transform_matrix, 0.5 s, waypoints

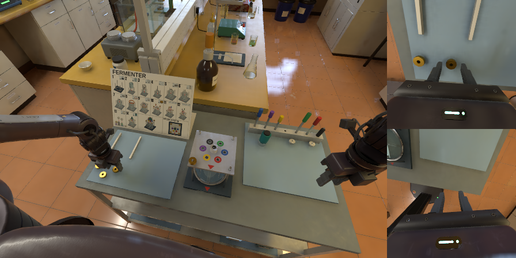R 431 -279 272, 0 0 -100, 36 -93 0, 34. L 371 459 40, 1 0 -100, 10 -100 0, 47. Base. Camera 128 23 750, 60 18 -78, 29 -96 0
right matrix: 0.934 0.357 0.003 0.431 0.357 -0.934 -0.003 -0.279 0.002 0.004 -1.000 0.272; gripper: 0.034
left matrix: 0.995 0.099 0.005 0.371 0.099 -0.995 -0.001 0.459 0.005 0.002 -1.000 0.040; gripper: 0.047
base: 0.000 0.000 0.000

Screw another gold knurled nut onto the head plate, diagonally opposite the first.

right matrix: 0.934 0.357 0.003 0.431 0.357 -0.934 -0.002 -0.280 0.002 0.003 -1.000 0.272
left matrix: 0.996 0.091 0.000 0.370 0.091 -0.996 -0.003 0.459 -0.001 0.003 -1.000 0.025
